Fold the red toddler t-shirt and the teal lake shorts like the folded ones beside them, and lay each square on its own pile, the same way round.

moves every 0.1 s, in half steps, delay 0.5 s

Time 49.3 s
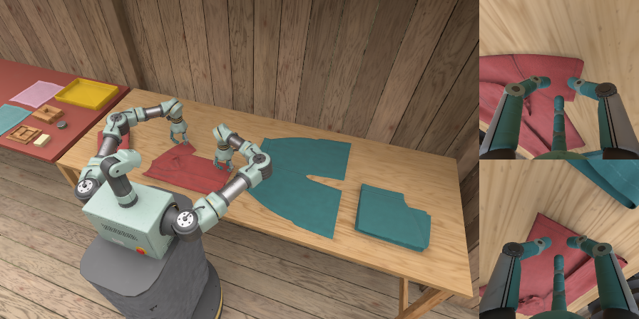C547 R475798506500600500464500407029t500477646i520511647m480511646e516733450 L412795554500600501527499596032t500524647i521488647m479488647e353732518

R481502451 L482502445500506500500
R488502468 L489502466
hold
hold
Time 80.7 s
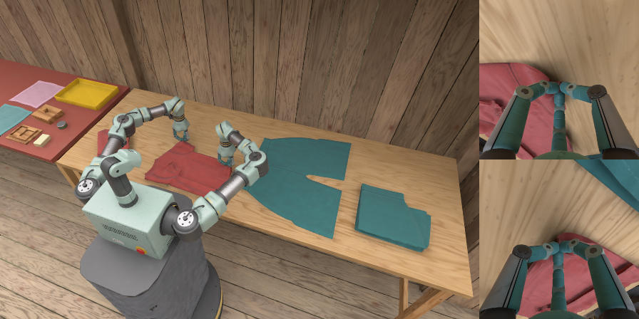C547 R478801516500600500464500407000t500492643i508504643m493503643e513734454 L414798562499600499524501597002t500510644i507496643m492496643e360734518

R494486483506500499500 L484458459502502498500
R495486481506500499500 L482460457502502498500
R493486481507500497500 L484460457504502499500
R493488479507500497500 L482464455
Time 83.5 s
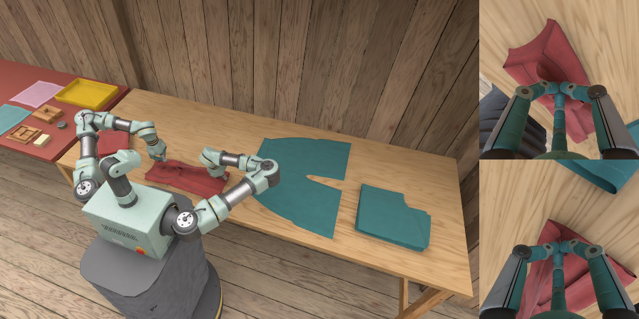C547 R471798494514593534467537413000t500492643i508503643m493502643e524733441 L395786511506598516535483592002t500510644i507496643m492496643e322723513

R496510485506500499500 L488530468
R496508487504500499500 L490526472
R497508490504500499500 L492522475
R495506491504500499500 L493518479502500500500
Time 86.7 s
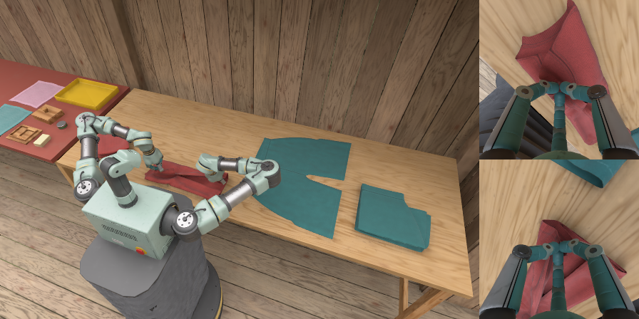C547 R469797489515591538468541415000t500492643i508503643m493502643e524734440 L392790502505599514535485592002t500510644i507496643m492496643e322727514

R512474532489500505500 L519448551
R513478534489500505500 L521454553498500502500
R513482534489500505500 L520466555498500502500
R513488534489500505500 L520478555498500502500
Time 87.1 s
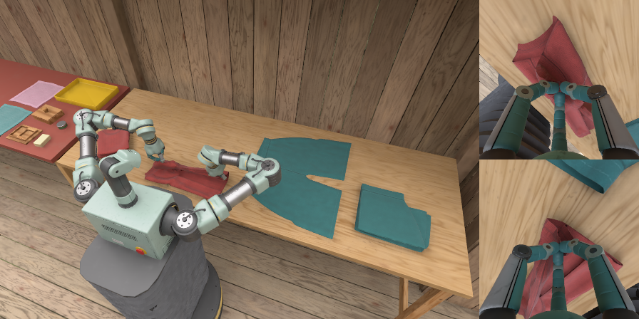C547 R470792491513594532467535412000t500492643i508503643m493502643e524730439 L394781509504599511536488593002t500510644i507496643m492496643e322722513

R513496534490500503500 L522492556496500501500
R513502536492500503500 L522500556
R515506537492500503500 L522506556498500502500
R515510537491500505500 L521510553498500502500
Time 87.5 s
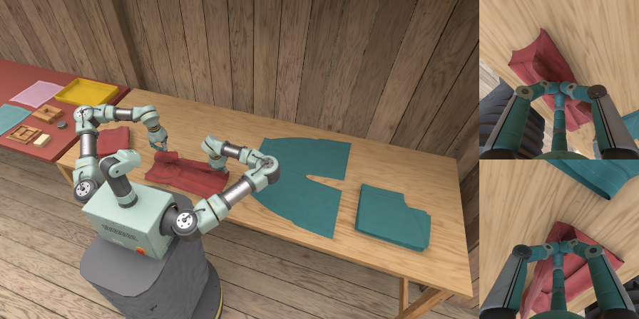C547 R472788497510596525466527410000t500492643i508503643m493502643e523728440 L398772519504600509536490593002t500510644i507496643m492496643e325716512

R513512534492500503500 L519512549
R512514530493500503500 L518516545
R510516526496500501500 L515522538500500500500
R509520522 L513530534
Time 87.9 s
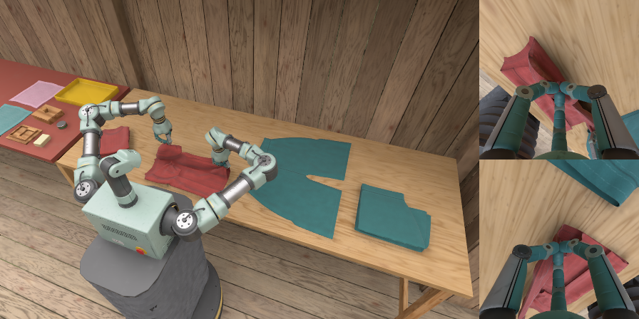C547 R475788504507598519465520408000t500492643i508503643m493502643e521727443 L402770530503600506536493593002t500510644i507496643m492496643e331715513

R508522517 L510536528
R506522513 L509538523
R503520510 L506534515
R501516506 L503526508
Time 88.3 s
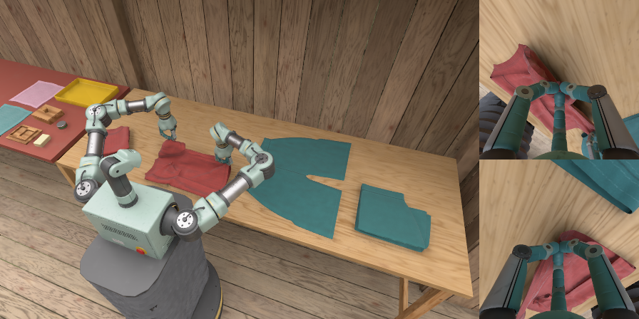C547 R477791511505599514465515407000t500492643i508503643m493502643e518729447 L406773540502600505536495593002t500510644i507496643m492496643e337716514

R500508502 L501514504
L500504500
hold
hold
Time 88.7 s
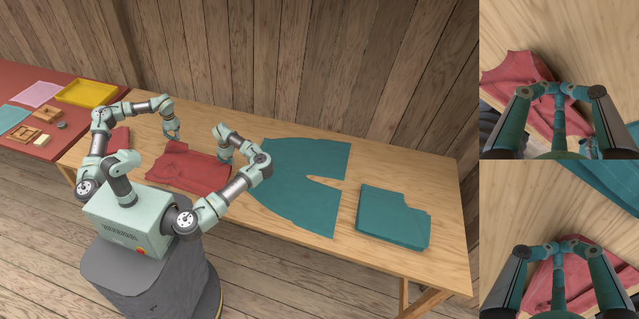C547 R479795514505599513465514407000t500492643i508503643m493502643e517731449 L408780545502600505536495593002t500510644i507496643m492496643e341720516

L498498498
hold
R499496494 L497498492
R495496489502500498500 L494498485502500498500
R494494483504500499500 L491496477505500497500
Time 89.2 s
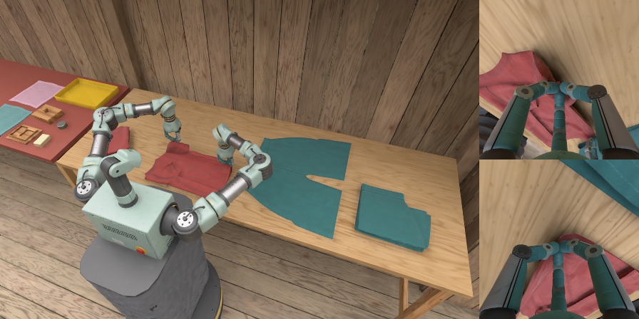C547 R479797515505599513465514407000t500492643i508503643m493502643e517733450 L409783546502600505536495593002t500510644i507496643m492496643e342723517

R491494478507502497500 L488496472507500497500
R490494474508502497500 L486498468508500497500
R490494472508500497500 L485500465508500497500
R490496472508500497500 L485500463508500497500
R490496472508500497500 L485500463508500497500
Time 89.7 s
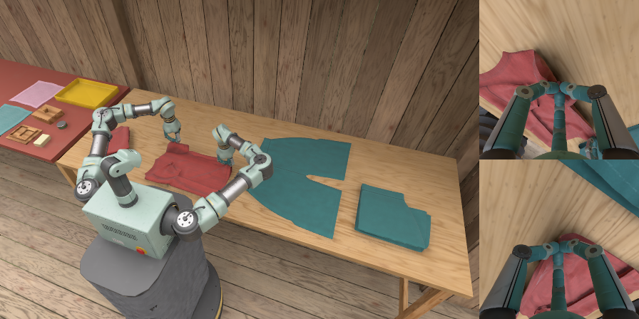C547 R478797514506599514465515407000t500492643i508503643m493502643e517733449 L408784545502600506536494593002t500510644i507496643m492496643e341723516

R488498470508500497500e508496489 L485504463508500497500
R488500470510500497500 L483508463509500495500
R488504470511500495500 L483512461509500495500
R490506470511500495500 L483518461511500495500
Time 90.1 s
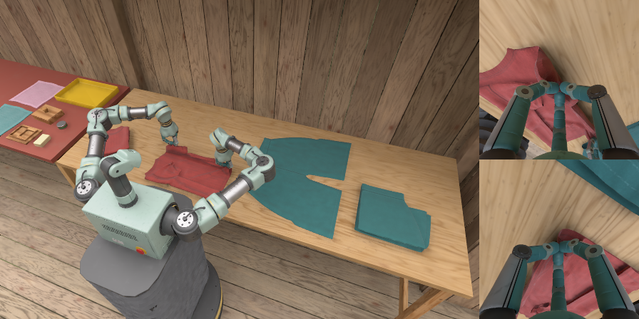C547 R477796510507598519465520408000t500492643i508503643m493502643e519733447 L406784539504599511535488593002t500510644i507496643m492496643e336723516

R488510470509500495500 L485522462511500495500
R488510470509500495500 L485526463511500495500
R488510470511500495500 L485526463511500495500
R488510470511500495500 L485526463510500497500
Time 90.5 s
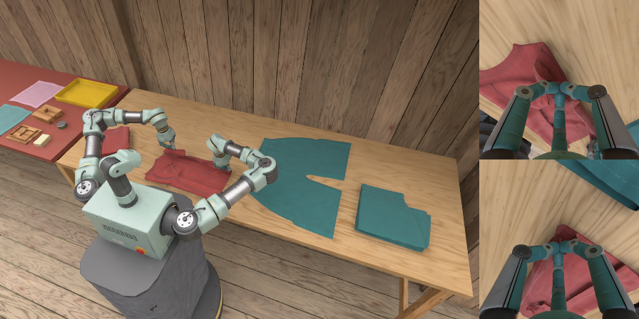C547 R475796505509596525465527410000t500492643i508503643m493502643e522732444 L403785533506598517535482592002t500510644i507496643m492496643e330724515

R488510470511500495500 L485526463510500497500
R488510470508500497500 L487524464511500495500
R490510470508500497500 L487524466511500495500
R490512470508500497500 L485524465509500495500
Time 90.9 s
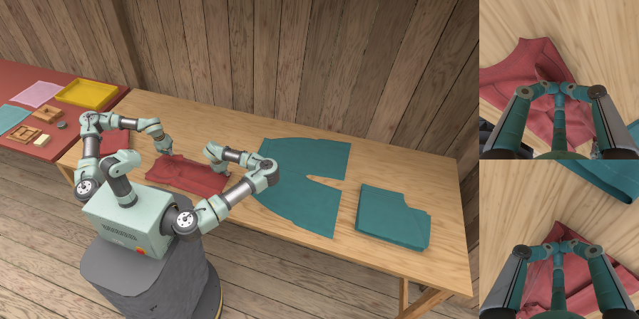C547 R473798500512594531467533412000t500492643i508503643m493502643e523733442 L401789526509597524534475590002t500510644i507496643m492496643e325727515

R490512472509500495500 L485524465508500497500
R490510474508500497500 L486522470508500497500
R491508478507500497500 L490518474508500497500e506508501
R492506483504500499500 L493514481
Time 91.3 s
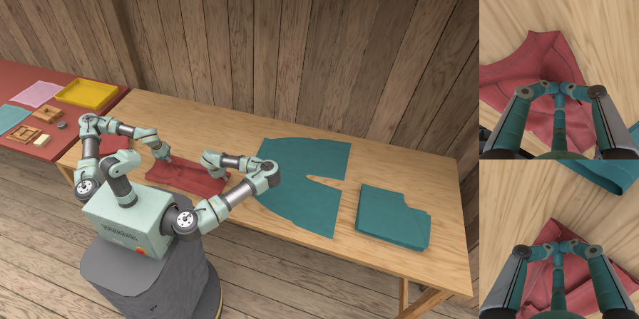C547 R471801495514592537467540414000t500492643i508503643m493502643e524735441 L398795520512595530534468588002t500510644i507496643m492496643e323730515

L496506487504500499500
hold
hold
L500498498
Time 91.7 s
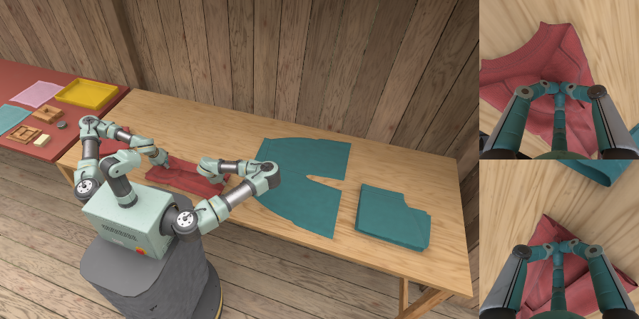C547 R469803490516589542468545417000t500492643i508503643m493502642e524736441 L396799515514592536533462586002t500510644i507496643m492497643e322733515

hold
hold
hold
hold
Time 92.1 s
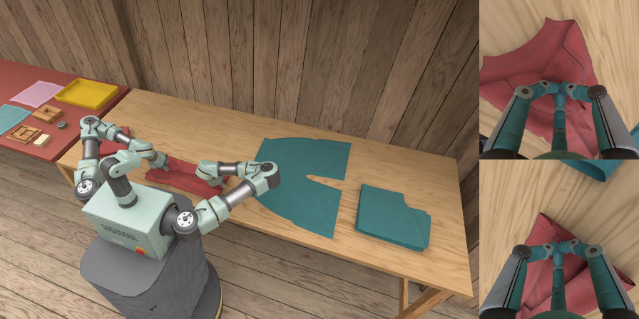C547 R469804489517589543468546417000t500492643i508503643m493502642e524737441 L395801513514591538532459585002t500510644i507496643m492497643e322733515

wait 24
R499498494 L497500492498500502500
R497498490498500500500 L494500487493500503500
R498498486496500501500 L490502482492500503500
R496498485 L491502480492500503500
R496500485496500501500 L491502480492500503500
R496500485496500501500 L491502480490500503500
R496500487495500503500 L492502483490500503500
R498498488495500503500 L492502483492500503500
R497498492 L496500487495500503500
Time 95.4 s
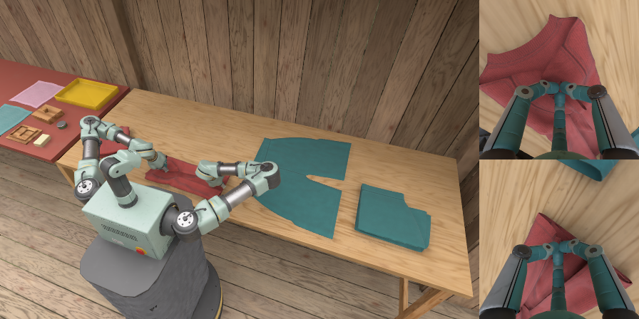C547 R469804487516589542468545417000t500492643i508503643m493502642e524737441 L394801511513593535533463587002t500510644i507496643m492497643e322733515

L497498493
hold
hold
hold
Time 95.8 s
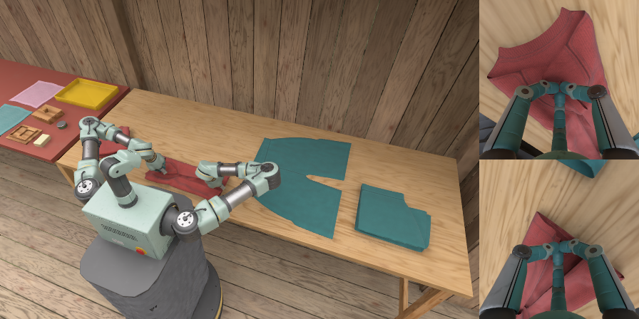C547 R468804485515591540468543415000t500492643i508503643m493502643e524737441 L393802508512595529533469589002t500510644i507496643m492497643e321734515

R498496498498500500500t500517489i476487481m524488481 L499496496t500481488i477513482m524513482
R499496496t500507496i487494492m512495492 L497494495498500500500t500491495i488507492m513506492
R499494496498500500500t500495502i502502502m498503502 L497492495t500503501i503498501m498498501
R499494496498500500500t500488504i509507504m490508504 L497492495t500510503i510494504m491493504
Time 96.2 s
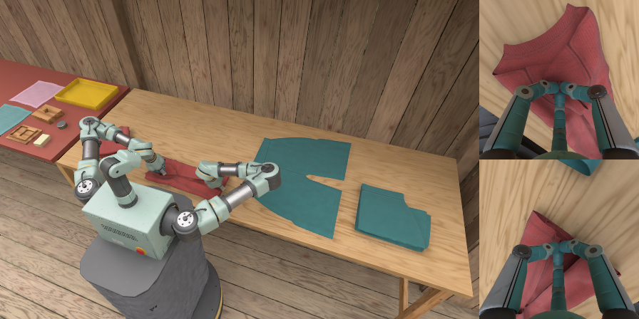C547 R468804484514591538467541415000t500492643i508503643m493502643e525737440 L392802507510596527534471590002t500510644i507496643m492497643e322734515

R499492496498500502500t500487504i510508504m489509504 L499494494498500502500t500511503i511493504m490492504
R499492494498500502500 L499494494t500509502i510494503m490493503
R499494494498500502500t500495500i506503501 L499494496498500502500
R497492493496500499500t500498500i503501500 L497492495496500501500i502499500m498499500
R497486493494500501500 L497486493494500501500
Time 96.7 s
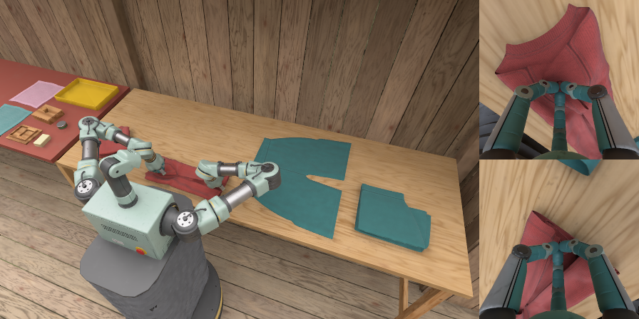C547 R468804484514592537467540414003t500490644i509504644m492503643e525737440 L392802506510596526534472590005t500511644i508495643m491496643e321734515

R495478493490500503500m499501500 L495478491494502501500t500501500i501500500
R495470493487500506500 L493472491492500503500
R493464493483500508500i501501500e501474496 L493468493489500505500m499500500
R493462495481500507500m499500500 L493466495487500506500
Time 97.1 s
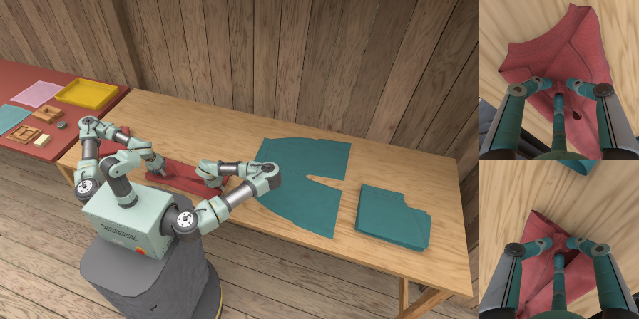C547 R467803483514592536467538414027t500478647i518511647m482511647e525737440 L391801505509596525534473590028t500522647i519489647m481489647e321733514

R492462497481500507500t500499500i501501500m499500500 L492468499485500506500t500501500i501499500
R490464503481500507500 L490468503485500506500m499499500
R485466508478500509500t500498500i501501500m498501500 L485470508485500506500t500502500i502499500m498499500
R478466513477500509500 L480470515485500506500i501499500
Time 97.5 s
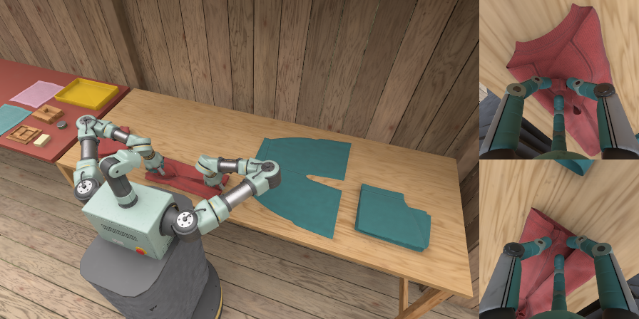C547 R467799482512595529466531411029t500477647i519511647m481511647e525734440 L391797504508598520535478591029t500523647i520489647m481489647e320732514

R471468518477500509500t500498500i502501500 L475472521485500506500t500502500i501499500
R469470520481500507500 L473476522487500504500
R471476518485500508500i501500500 L475482519489500505500
R482484510491500505500 L482488512
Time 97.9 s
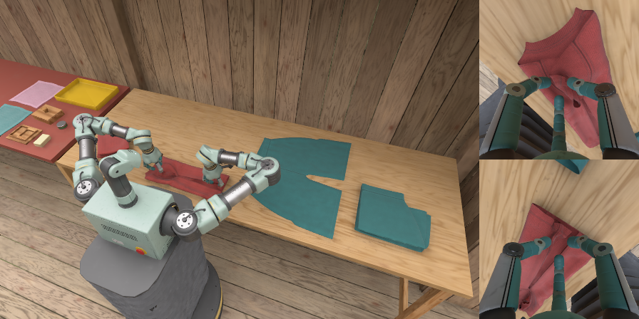C547 R465793482507598517465518408030t500477647i520512647m480512647e524729440 L389792504504599511535488593031t500523647i520488647m480488647e318728513

hold
hold
hold
hold
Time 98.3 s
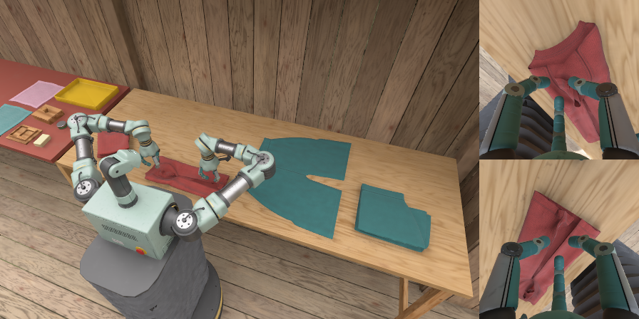C547 R460788485502600503465504407034t500475647i522513647m478512647e519726445 L384787508501600502536498593034t500525647i522487647m478488647e314726511

hold
hold
R500500498
R502500498
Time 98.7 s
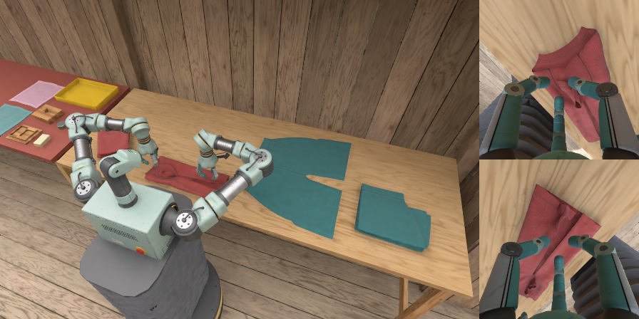C547 R458786486500600500465500406034t500474647i522513647m478512647e517726448 L383787509500600500536500593034t500526647i522487647m478488647e312725510

hold
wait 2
L510498503t500496500i497502500m503501500
L521500507502500498500t500494498i493504497m506504497
L533504513504500499500t500497500i498501500m502501500
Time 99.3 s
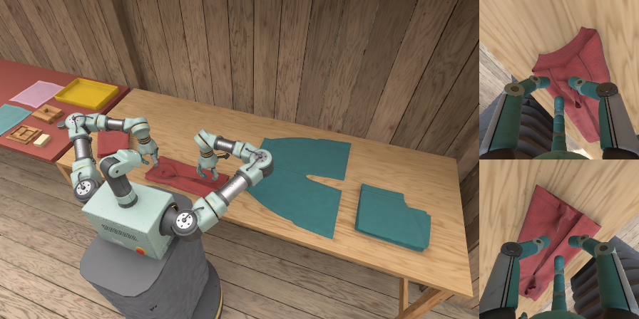C547 R458787486500600500465500407034t500474647i522513647m478512647e517726447 L383787509500600500536500593034t500526647i522487647m478488647e313725510

L540506514504500499500t500494498i493504497m507504497
L548510517506500499500t500501501i502499501m499499501
L550514517507500497500
L548518515507500497500m497498502
L545520512507500497500
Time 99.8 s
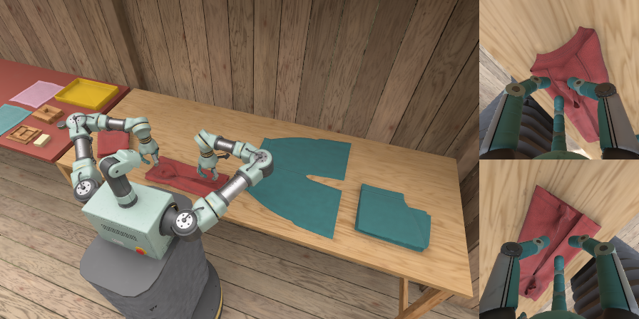C547 R458787486500600500464500407034t500474647i522513647m478512647e517726447 L384787510500600500536500593029t500523647i519489646m480489646e314725511

L538522505507500497500
L530524500508500497500
L523530495
L519536493507500497500
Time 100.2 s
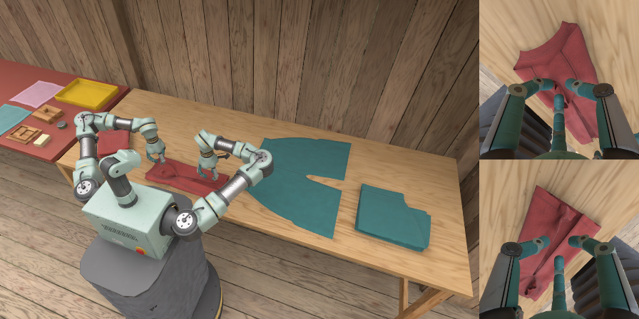C547 R459787486500600500464500407034t500474647i522513647m478512647e517726447 L393789513501600504536496593024t500521646i517490646m483490646e322726514

L515540492507500497500
L513536494507500497500e520520505
L507526493
L501514490504500499500
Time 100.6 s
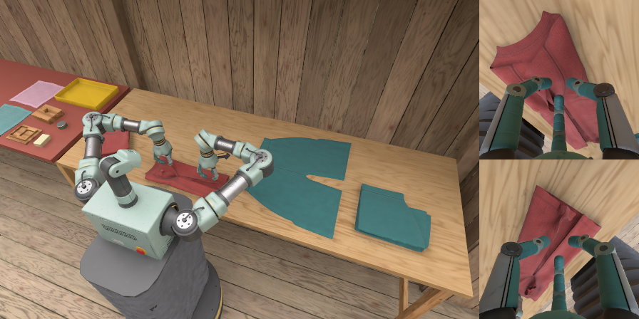C547 R459787486500600500465500407034t500474647i522513647m478512647e517726447 L400793515503600508536492593028t500522647i519489646m481489647e329729516

L497506481
L492502473
L488500468
L487500466
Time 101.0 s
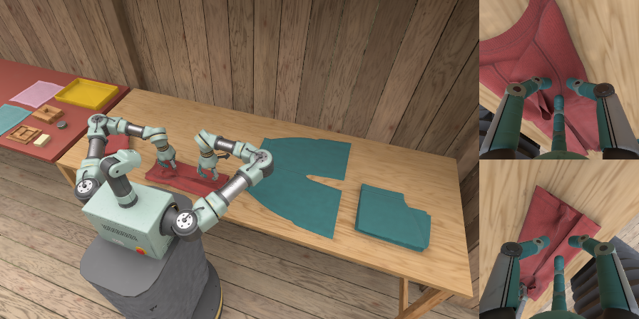C547 R459787486500600500465500407034t500474647i522513647m478512647e517726447 L403801514504599511535488593028t500522647i519489646m481489647e332733517

L485498462
L484498457
L482498455
L482498455
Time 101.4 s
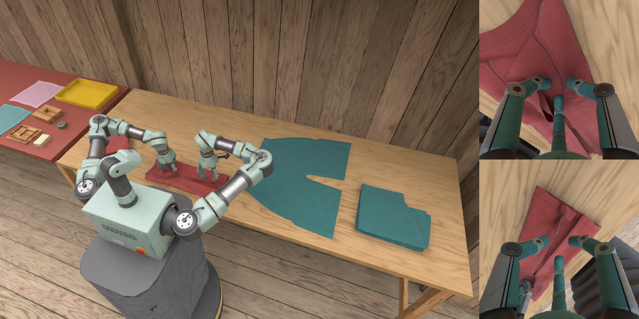C547 R459787486500600500464500407034t500474647i522513647m478512647e517726447 L403803512505599513535486592028t500522647i519489646m481489647e332734517

L484498459
L487498466
L490496474498502502500
L492490483496504501500
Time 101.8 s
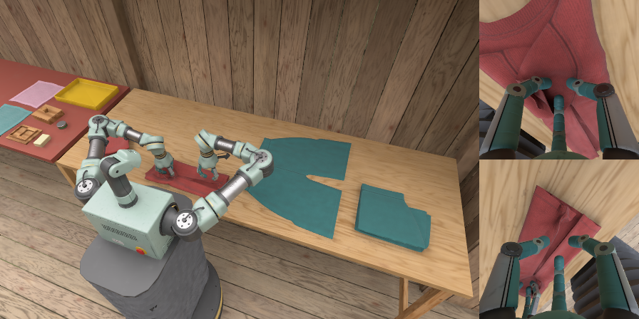C547 R459787486500600500464500407034t500474647i522513647m478512647e517726447 L401803505505599513535486592028t500522647i519489646m481489647e332734517

L493476491493506503500
L493464495493506503500
L490454497493506503500
L492452499495506503500t500501500i501500500m499500500
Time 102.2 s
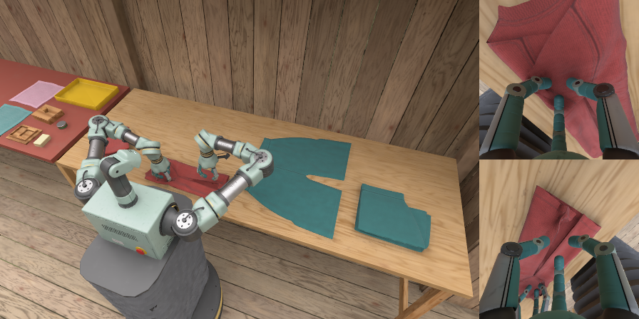C547 R459787486500600500464500407034t500474647i522513647m478512647e517726447 L398803498505599513535486592028t500522647i519489646m481489647e331735517

L494458499495506503500
L496466499
L496480499
hold
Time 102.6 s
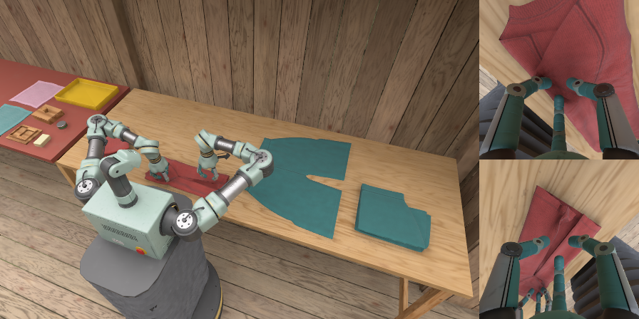C547 R459787486500600500464500407034t500474647i522513647m478512647e517726447 L397800496504599510538489592028t500522647i519489646m481489647e330733517

hold
hold
B500501500
B500509500
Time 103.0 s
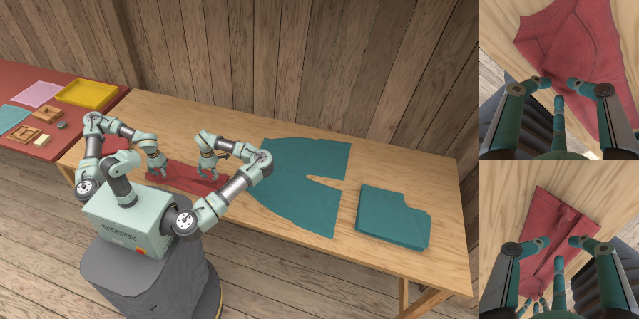C547 R459787486500600500464500407034t500474647i522513647m478512647e517726447 L395793496502600507542493591029t500523647i520489646m480489647e329728516

B499523499
B499538499
L486498502498500498500 B498550499
B498556499
B498554499
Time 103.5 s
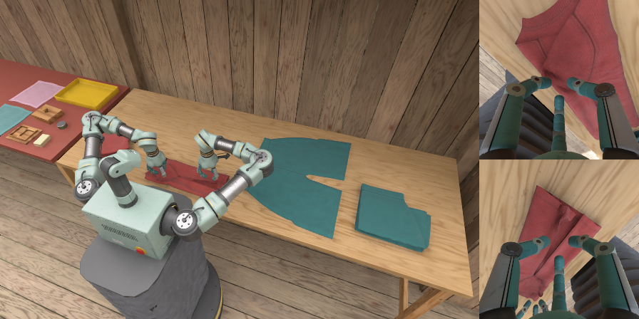C547 R459787486500600500465500407034t500474647i522513647m478512647e517726447 L395792496502600507542493591029t500523647i520489646m480489647e328727515

B499547499
B499535499
B499519500
hold
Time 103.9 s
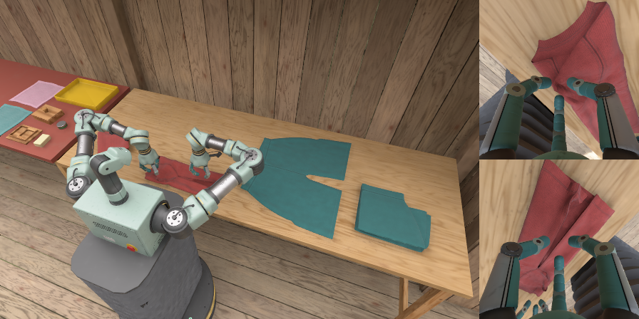C547 R445787490500600500464500407034t500474647i522513647m478512647e503726452 L382792500502600507542493591029t500523647i520489646m480489647e314727520

hold
hold
hold
hold
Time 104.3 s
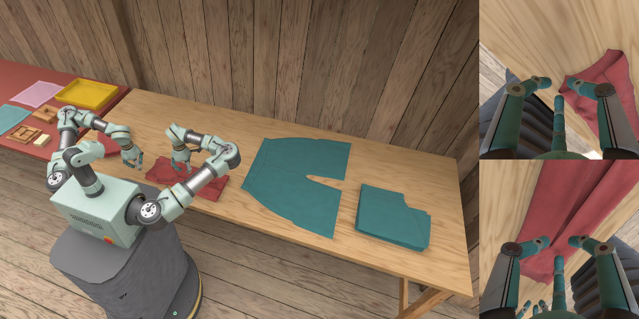C547 R425787497501600500464500407034t500474647i522513647m478512647e485726458 L361792508503600506542493590029t500523647i520489646m480489647e296727527

hold
hold
hold
hold
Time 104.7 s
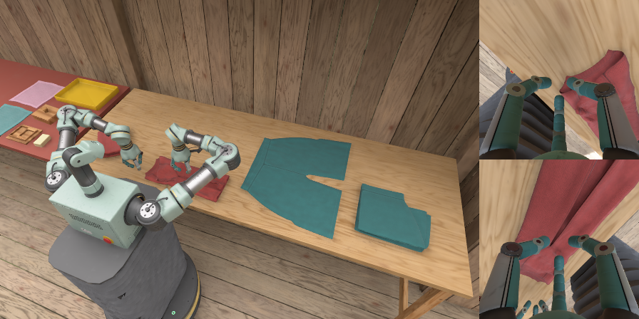C547 R426787497500600500464500407034t500474647i522513647m478512647e484726458 L362791507502600506542493590029t500523647i520489646m480489647e295727528

R496498497500502500500t500503499i497498499m503498499 L499496504500506500500
R490498497500506500500t500507498i492496497m508496497 L498494514500510500500
R487498494502508500500t500503499i497499499m503498499 L499492522498516500500
R485498494502510500500t500505498i494497497m506496497 L500492526498520502500
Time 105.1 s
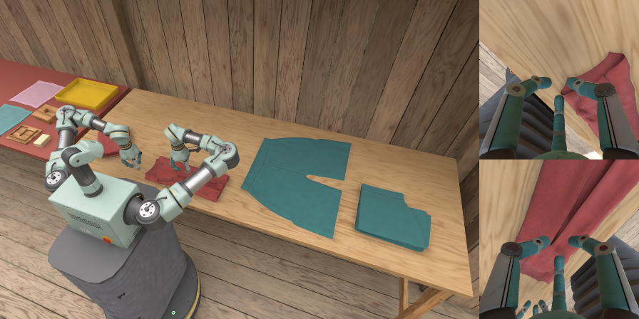C547 R424787497500600500464500407034t500474647i522513647m478512647e483726459 L361792508503600506542493590029t500523647i520489646m480489647e294727527

R481498493502512500500t500498501i503501502m497502502 L501492533498526502500
R477498493502516500500 L505490537498532502500
R473496492502518500500 L504490539498536502500
R473496494502518500500 L506490541498536502500
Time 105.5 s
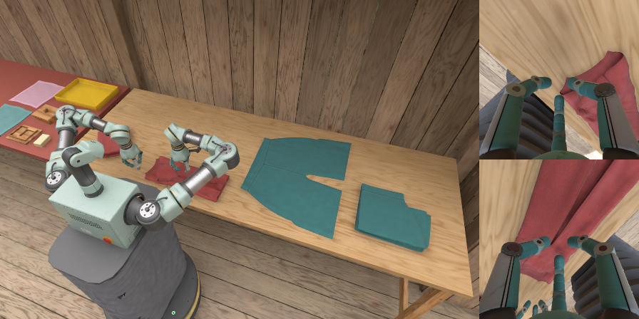C547 R424787497500600500463500407029t500477646i520511646m481511646e483726459 L361791509503600506545493589029t500523647i520489646m480489647e293727527

R471498494502518498500m499500500 L506490539498536502500
R471500494502518498500 L509492538498538502500
R469498493502518500500 L509492536498538502500
R468498495502518500500 L509494534498538502500
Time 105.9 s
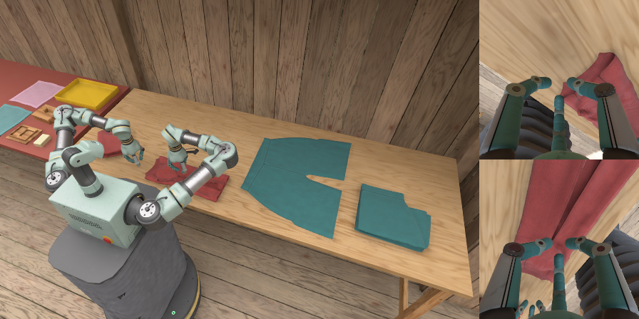C547 R421787496500600501456501410026t500478646i518510646m482510646e481727461 L361790515502600504558495581029t500523647i520489646m480489647e291726527

R468498495502520500500 L510494532498538502500
R468498497502520500500 L510494530498538502500
R468498497502520500500 L508494527498538502500
R466500497502518500500 L509496523498538502500
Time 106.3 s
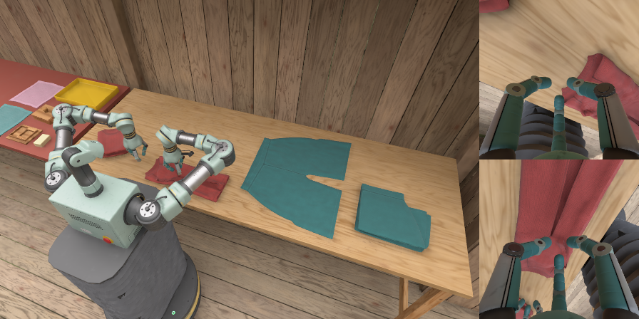C547 R415787495501600503445503416029t500477647i520511647m480511647e478727464 L362789522502600501576498565029t500523647i520489646m480489647e292724526

R466500497502518500500 L507496519498538502500
R466500499502518500500 L510496518498538502500
R466498499502520500500 L510496518498540500500
R464500501502520500500 L510498514498540500500
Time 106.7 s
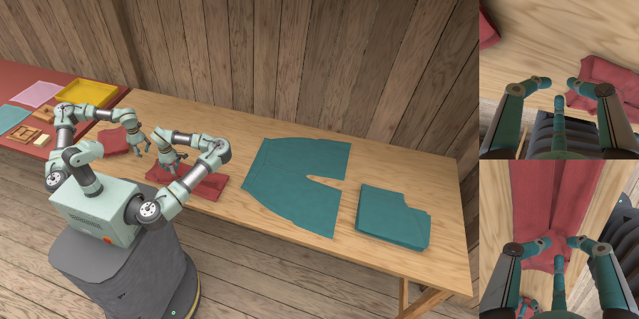C547 R410787495501600504435503424029t500477647i520511647m480511647e474728468 L364788529501600499589500545029t500523647i520489646m480489647e294722526

R459500502502522500500 L515502510498540500500
R457502502502522500500 L519502507498540498500
R455504504504522501500 L523504505496542497500
R453506503504522503500 L526504504496542497500
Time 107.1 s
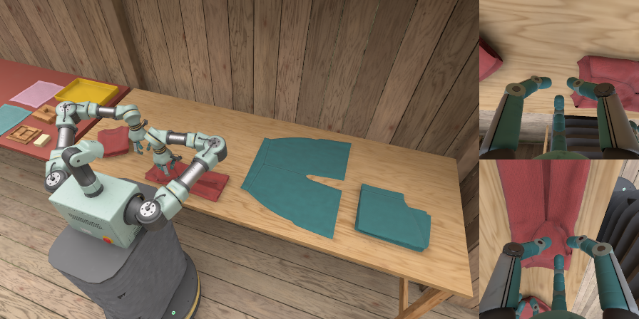C547 R403787495501600505427504432029t500477647i520511647m480511647e470729472 L366788533499600497598502522029t500523647i520489646m480489647e297721527

R453506505502522502500 L530504502496542499500
R453506503502522502500 L532506501498540498500
R455508506502522500500 L533506499498540498500
R455508506502522500500 L531508496498540498500
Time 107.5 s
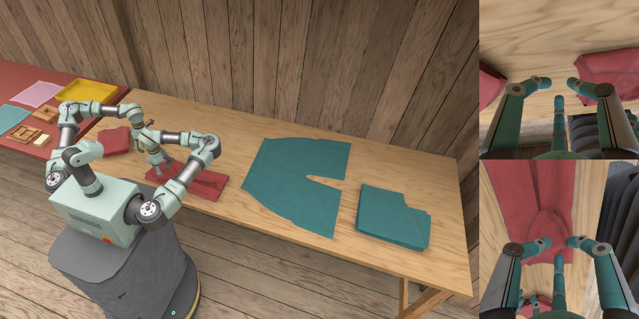C547 R396788496502600505418505443029t500477647i520511647m480511647e463731477 L368788536498600496600501496029t500523647i520489646m480489647e300720527

R459510506502522500500 L531508496498542498500
R461510504504522503500 L529510496498540498500
R467510503504522503500 L527510494496540499500
R471510504502520500500 L523510493496540499500
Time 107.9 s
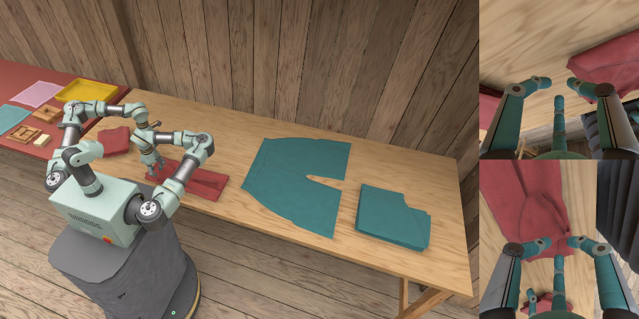C547 R387789497502600506411505455029t500477647i520511647m480511647e455733482 L373790537498600494595500470029t500523647i520489646m480489647e306720528

R479510505502516500500 L517510492498534498500
R483512504502512500500 L513510494500524498500
R486512502502510502500 L511512494500516498500
R488514502 L511512494500512500500
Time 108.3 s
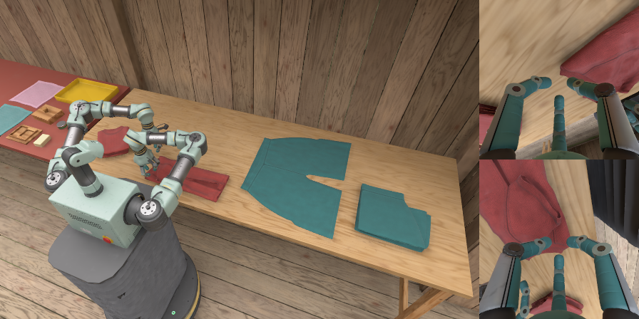C547 R379791498503600507405505468029t500477647i520511647m480511647e447735486 L379792537498600493584498446029t500523647i520489646m480489647e312721528

R492512501500504500500 L509512495500510500500
R496512501500504500500 L507510495500508500500
R496508499500504500500 L505508495500506498500
R498506500 L503506494500506498500
